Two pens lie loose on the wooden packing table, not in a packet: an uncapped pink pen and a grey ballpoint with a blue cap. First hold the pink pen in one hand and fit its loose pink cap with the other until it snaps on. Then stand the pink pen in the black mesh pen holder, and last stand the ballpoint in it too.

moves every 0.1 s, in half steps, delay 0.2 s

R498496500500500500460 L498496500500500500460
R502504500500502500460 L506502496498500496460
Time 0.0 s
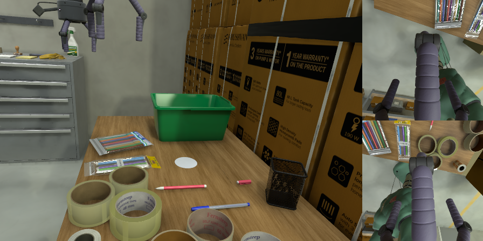C519 R465502375500600500585500447102e403411321 L415514450500600500585500447102e336423426

R508518500500506500460 L517508487492498492460
R520542499500512500500 L542522471483496485500
R536568500500520500500 L570536456471494476460
R552596501500528498460 L601550440460492466460
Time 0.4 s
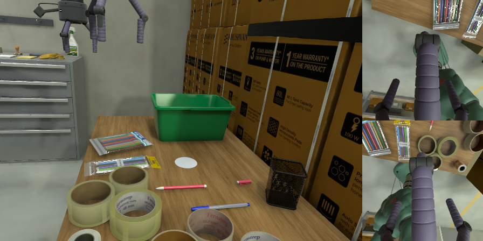C519 R466503375500600500584500446098e403411321 L416515449502600498585497447097e336423426

R566620502500536498464 L624562427451488457474
R574634504500540498500 L639570418445486451500
R576640504500542498500 L647572413441486447500
R578642503500544498500 L651572415441486445500
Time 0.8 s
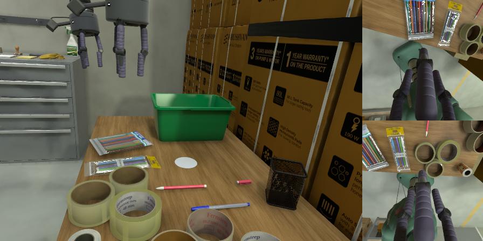C519 R473516375500600500576500436040e412414327 L430522441516597480585476452046e342429429

R578644501500544498500 L649570415441486445500
R578644501500544498500 L642566422445484447500
R576644502502542498500 L628560428449486453500
R568642502502542496500 L605548444458488460500
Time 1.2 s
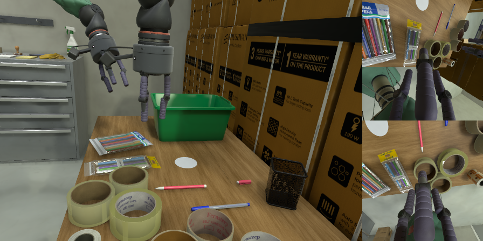C519 R488542376499600499557500418038e430424336 L456536425546575451574438475046e354442434

R558638503500542496500 L576534457468490468500
R542628502500542496500 L547518473479492477500
R528612500500538498500
R514588499500530498500 L508498494
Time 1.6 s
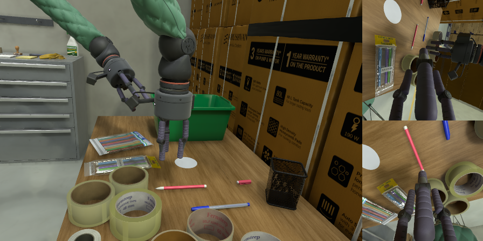C519 R498563376499600500539500408038e445439342 L472543417560554441562422493046e366460435

R506562500500522498500 L500498498498500498500
R500538500500514498500
hold
hold
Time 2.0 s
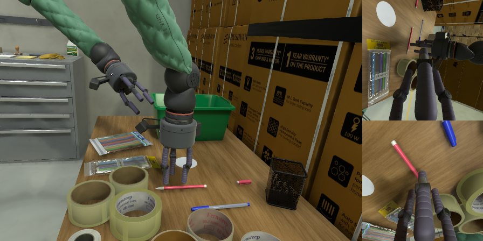C519 R502580376499600500520500402038e453451345 L475545415564547440558419498046e367463435

L498496498
hold
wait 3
R496494500 L496494498
R496492498 L494492498
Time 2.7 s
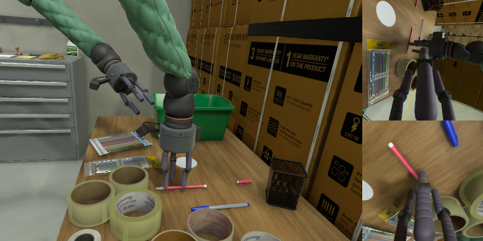C519 R502582376500600500518500402038e454453346 L475545415564547439558419498046e367464435

hold
hold
hold
hold
R498498500
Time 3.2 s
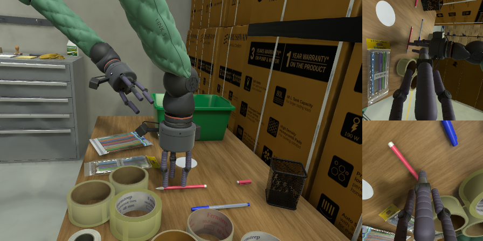C519 R501581376500600500518500402038e454453345 L475544415564547440558419498046e367463435

R500502502
R500506502
R502510502
R502510502
R500512500
R500510500
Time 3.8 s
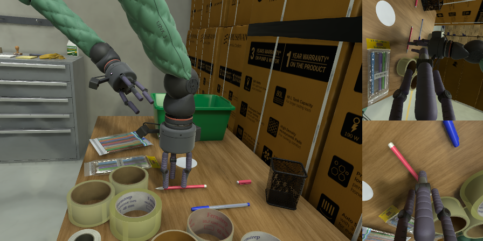C519 R502582377500600500518500402038e454454346 L475544415564547439558419498046e367463435

R498512498
R498510500
R496512500
R498512500
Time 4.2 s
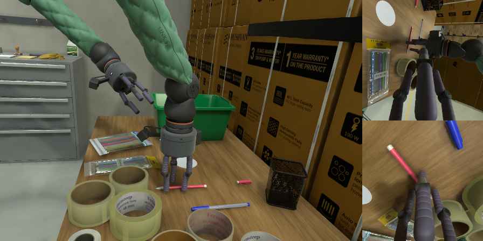C519 R502585377500600500518500402038e455456346 L475544415564547439558419498046e367463435

R498512498
R498496500
hold
hold
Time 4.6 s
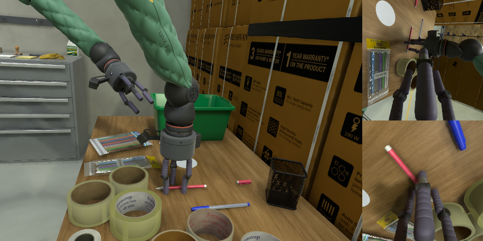C519 R502586377500600500518500402038e456457347 L475544415564547439558419498046e367463435

hold
hold
hold
R498496498500500500462
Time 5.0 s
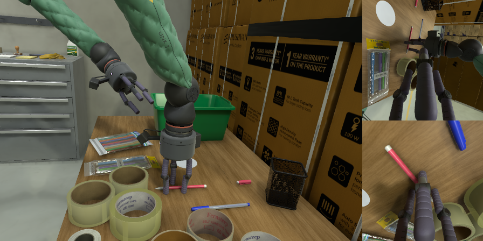C519 R502586377500600500518500402038e456457347 L475544415564547439558419498046e367463434

hold
hold
R498496498500498498500
hold
hold
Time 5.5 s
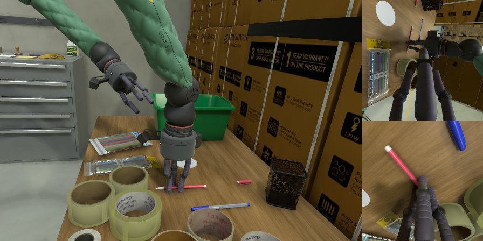C519 R502586377500600500518500402014e456457347 L475544415564547439558419498046e367463435

hold
hold
R496484500 L500498496
R496470500 L502500494
R496444500 L507504490
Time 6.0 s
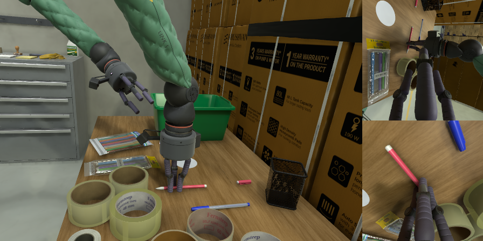C519 R502586377500600500519500402013e456457346 L475544415564547439558419498046e367463435

R496422500502496504500 L511508485
R490404505503488510500 L517510481
R483396509503476518500 L521514477
R469404514506460528500 L525516475
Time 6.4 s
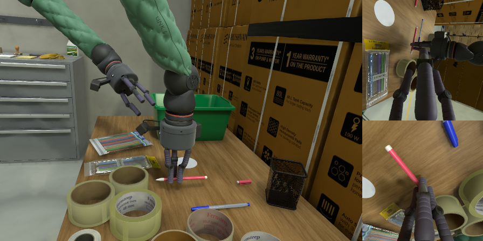C519 R502578377500600500520500402013e453452346 L477545413564547439558419498046e368464434

R459414520508446538500 L525516475
R451426523509434546500 L524516473
R448434527509428550500 L524516473
R447442525509428550500 L528518470
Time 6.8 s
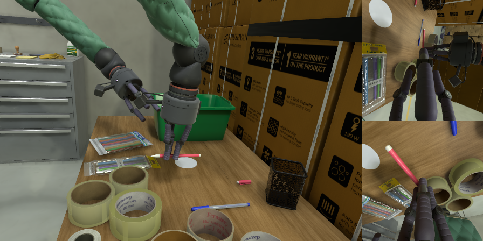C519 R498564379485599501540507409013e450445344 L481549410564547439558419498046e372468431

R453448521509434546500 L530520468
R463460516508448536500 L534524462
R473470510506464526500 L538526460
R482482505503480516500 L538526460
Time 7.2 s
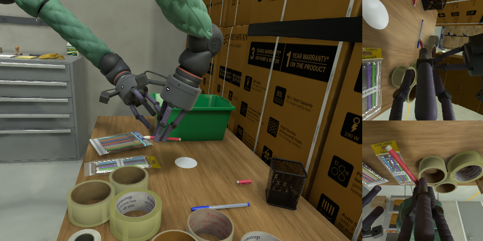C519 R490555383461592495567525430013e452446348 L486552405564547439558419498046e375472428

R490488503 L536524464
R494494500500496504500 L526518470
L517512479
L509504487
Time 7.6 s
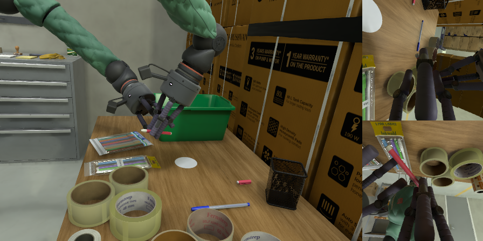C519 R488552384454588492573532439013e453448351 L492557399564547439558419498046e380478424

hold
hold
hold
R498496500
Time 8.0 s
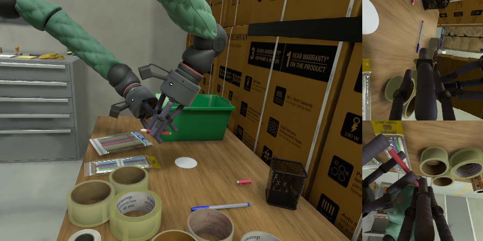C519 R488552384453588491573533440013e453449351 L494558397564547439558419498046e382481422

hold
L496496500500500500460
L496496500500500500460
L496496500500500500460
hold
L498496498500500500461
hold
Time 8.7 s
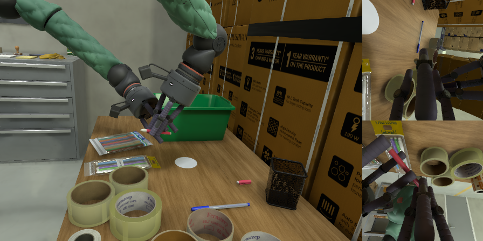C519 R488552384453588491573533440013e453449351 L494558397564547439558419498039e382481422

hold
hold
R496496498500500500521
hold
hold
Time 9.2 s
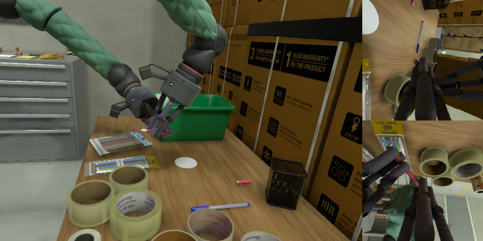C519 R488552384453588492573533440013e453449351 L494558397564547439558419499013e382481422

hold
hold
R498496500 L496496500
hold
hold
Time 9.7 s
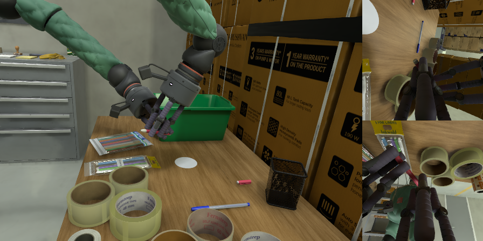C519 R488552384453588492573533440034e453449351 L494558397564547439559419498013e382481422

R498494500
R500490500
R510484501500500496492
R524478503502500492500
R548480505503502484500
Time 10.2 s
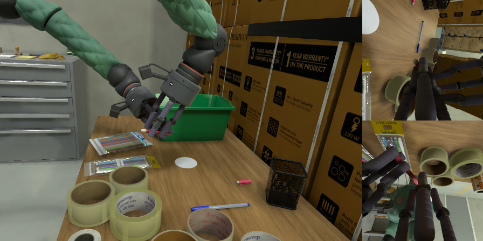C519 R488552384453588492573533440034e453449351 L494558397564547439558419498013e382481422

R574488506506506474500
R603506508510508459500
R629526508513510447500
R645542511514512437500
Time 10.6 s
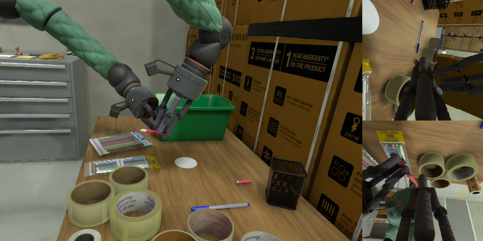C519 R494550385459591493574529439026e453448351 L494558397564547439558419498013e382481422

R655552511516514431500
R657554511516514427500
R657556509516514427500
R643560508516512429500
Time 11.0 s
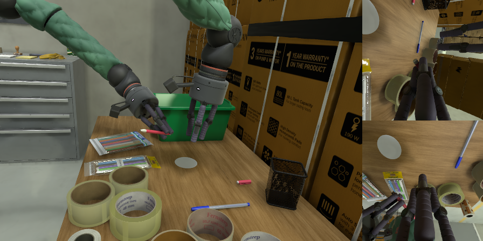C519 R516556386488599501576510436026e455451350 L494558397564547439558419498013e382481422

R623568507516512433500
R592574505515510441500
R560574504511508449500
R530568504510506461500
